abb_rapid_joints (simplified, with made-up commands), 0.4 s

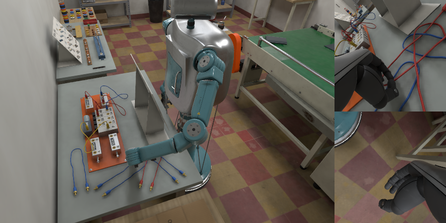R joints -14 15 -1 34 0 -22 1, -22 -415 523, -68 -22 -70, 73 -11 -67, 25, tips 15 27 124, 21 67 125, 4 67 126. L joints 44 47 -61 67 -76 64 90, 438 293 822, 0 0 -100, 0 100 0, 0, tips 18 -39 106, 19 -52 109, 6 -44 70. Torso joints 389. Base. Camera 533 984 1795, -27 -70 -67, -94 34 2
T_ROB_R: MoveAbsJ [-13.7,14.6,-1.3,33.8,0.0,-22.5,1.5], v10, fine, tool0;
T_ROB_R: g_MoveTo 25.0;
T_ROB_R: Set_thumb [15.1,26.8,124.1];
T_ROB_R: Set_index [21.1,66.5,125.2];
T_ROB_R: Set_middle [4.2,67.2,125.6];
T_ROB_L: MoveAbsJ [44.5,47.1,-60.7,67.5,-76.4,63.6,90.1], v10, fine, tool0;
T_ROB_L: g_MoveTo 0.0;
T_ROB_L: Set_thumb [17.8,-39.0,106.5];
T_ROB_L: Set_index [19.4,-51.9,108.5];
T_ROB_L: Set_middle [6.4,-44.1,70.1];
Set_torso [389.4];
Set_base [0.0,0.0,0.0];

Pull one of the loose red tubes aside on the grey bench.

T_ROB_R: g_MoveTo 25.3;
T_ROB_R: Set_thumb [15.2,26.7,124.2];
T_ROB_R: Set_index [21.0,66.7,125.3];
T_ROB_R: Set_middle [4.2,67.4,125.0];
T_ROB_L: MoveAbsJ [47.7,46.0,-60.6,65.4,-76.4,66.3,90.8], v80, fine, tool0;
T_ROB_L: Set_thumb [17.7,-43.3,104.1];
T_ROB_L: Set_index [20.2,-47.2,105.2];
T_ROB_L: Set_middle [6.4,-44.1,65.3];
